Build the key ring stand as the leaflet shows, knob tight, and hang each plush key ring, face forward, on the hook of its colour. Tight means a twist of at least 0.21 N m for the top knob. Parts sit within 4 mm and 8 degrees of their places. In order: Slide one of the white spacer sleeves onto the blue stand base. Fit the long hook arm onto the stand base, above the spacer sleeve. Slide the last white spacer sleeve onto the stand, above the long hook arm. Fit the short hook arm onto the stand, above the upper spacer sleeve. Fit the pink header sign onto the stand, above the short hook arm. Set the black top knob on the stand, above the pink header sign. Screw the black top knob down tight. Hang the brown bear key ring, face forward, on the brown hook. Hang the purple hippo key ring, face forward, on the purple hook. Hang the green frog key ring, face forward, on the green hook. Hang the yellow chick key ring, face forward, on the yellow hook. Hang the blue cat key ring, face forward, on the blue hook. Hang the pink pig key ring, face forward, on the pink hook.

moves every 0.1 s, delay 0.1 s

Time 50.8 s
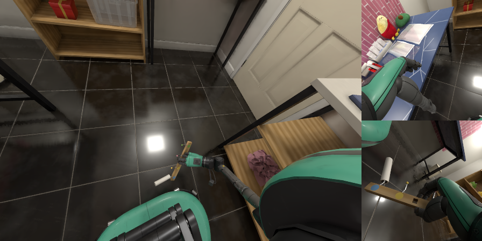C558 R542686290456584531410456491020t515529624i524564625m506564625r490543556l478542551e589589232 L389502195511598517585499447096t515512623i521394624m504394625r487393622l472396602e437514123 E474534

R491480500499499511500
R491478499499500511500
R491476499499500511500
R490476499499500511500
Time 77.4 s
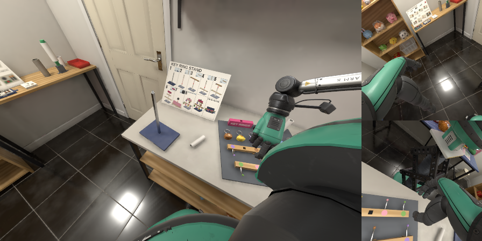C546 R572596311498600504443502418042t515518624i523576625m506575625r490540566l478539559e615501270 L372524232510598518587500450096t515512623i521394624m504394625r487393622l472396602e418518143 E475543

R468510516506519519500
R469510519505520518500
R471511521504522517500
R472511522502523516500
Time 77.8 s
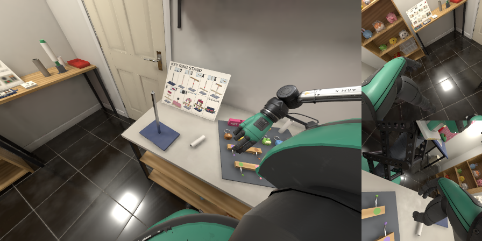C546 R559600318478596514424492435042t515518624i523576625m506575625r490540566l478539559e617506269 L372524232510598518587500450096t515512623i521394624m504394625r487393622l472396602e418518143 E475543

R473511523501524515500
R475512523500525513500
R477513523499525511500
R479514522497525509500
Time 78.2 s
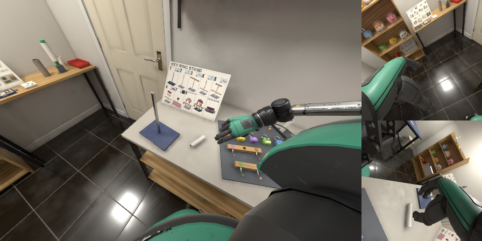C546 R548604328465591524409474466042t515518624i523576625m506575625r490540566l478539559e619514271 L372524232510598518587500450096t515512623i521394624m504394625r487393622l472396602e418518143 E475543

R480515522495526508500
R482517520493526506500
R484519518491526504500
R485521517489525501500
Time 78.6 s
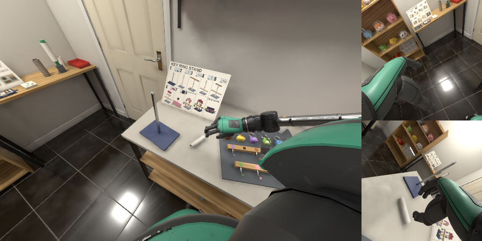C546 R538612338467590529408463510042t515518624i523576625m506575625r490540566l478539559e620524276 L372524232510598518587500450096t515512623i521394624m504394625r487393622l472396602e418518143 E475543

R485521515488524499500
R484519512487524497500
R482516511487523495500
R480512509487522493500
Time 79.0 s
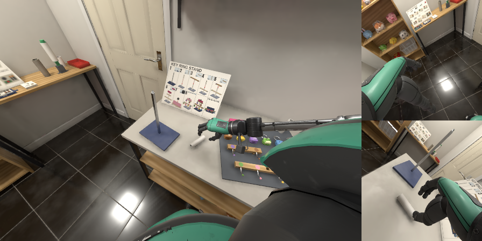C546 R532621343480596520416472548042t515518624i523576625m506575625r490540566l478539559e618531284 L372524232510598518587500450096t515512623i521394624m504394625r487393622l472396602e418518143 E475543

R479508508487522492500
R480506505487519491500
R483504504489515492500
R487502502492511493500
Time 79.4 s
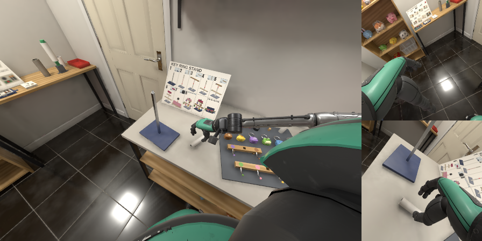C546 R524624345495600505431494572042t515518624i523576625m506575625r490540566l478539559e613540293 L372524232510598518587500450096t515512623i521394624m504394625r487393622l472396602e418518143 E475543

R492501502495507495500
R496500501
R499500500500501499500
hold
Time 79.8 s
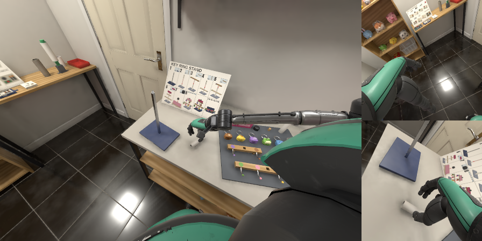C546 R522625345500600500436500577042t515518624i523576625m506575625r490540566l478539559e610542296 L372524232510598518587500450096t515512623i521394624m504394625r487393622l472396602e418518143 E475543

hold
R499509498500500501500
R499519497500501501500
R499525497
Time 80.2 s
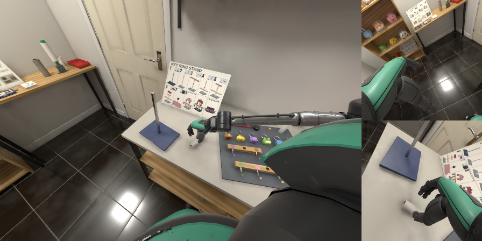C546 R522629344500600500437500578042t515518624i523576625m506575625r490540566l478539559e610544296 L372524232510598518587500450096t515512623i521394624m504394625r487393622l472396602e418518143 E475543

R499524498
R500521499
R500516500
R500509500
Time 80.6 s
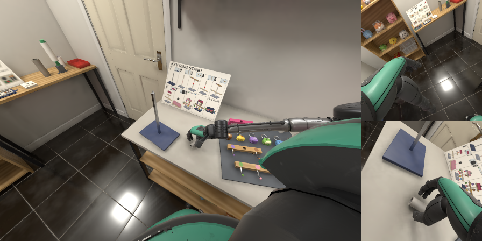C546 R522638344499600500437499578042t515518624i523576625m506575625r490540566l478539559e607548298 L372524232510598518587500450096t515512623i521394624m504394625r487393622l472396602e418518143 E475543

hold
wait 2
Rt500505500i500496500m500495500
hold
Rt500505500i500496500m500495500
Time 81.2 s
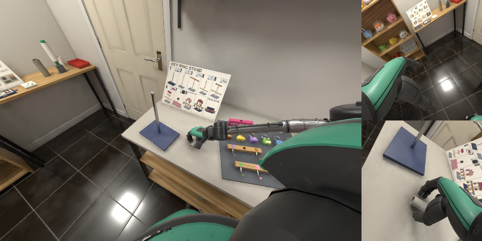C546 R522639344499600500437499578038t515521624i523574625m506573625r490540566l478539559e607548298 L372524232510598518587500450096t515512623i521394624m504394625r487393622l472396602e418518143 E475543

Rt500504500i500496500m500495500
Rt500504500i500496500m500495500
Rt500504500i500496500m500495500
Rt500504500i500496500m500495500
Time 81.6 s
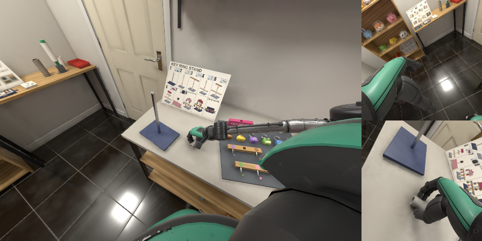C546 R522639344499600500437499578027t515526624i523569625m506567625r490540566l478539559e607548298 L372524232510598518587500450096t515512623i521394624m504394625r487393622l472396602e418518143 E475543

Rt500504500i500496500m500495500
Rt500502500i500496500m500498500
Rt500499500i500496501m500501500
Ri500496500
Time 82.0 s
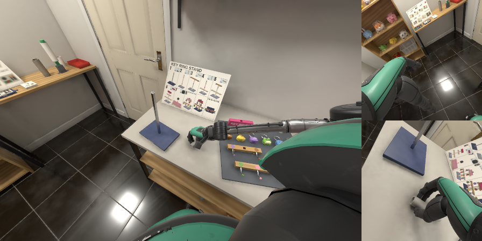C546 R522639344499600500437499578022t515527625i523565625m506564626r490540566l478539559e607548298 L372524232510598518587500450096t515512623i521394624m504394625r487393622l472396602e418518143 E475543

Rt500505499i500500499m500497499
Rt501513497i500498498m500494498r500500498l501500498
Rt501519495i499496498m500491497r500500497
R500493500i499493498l501500497
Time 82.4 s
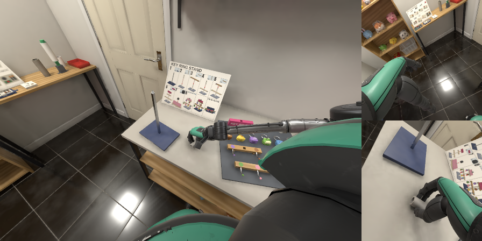C546 R522639344499600500437499578020t516529624i524564625m506564625r490540565l479539559e607548298 L372524232510598518587500450096t515512623i521394624m504394625r487393622l472396602e418518143 E475543

R499482500r500500497
R495471502499502502500m499491496r500500497l501500498
R489465505498504506500l500500498
R480463509495507512500r500500497l500500498
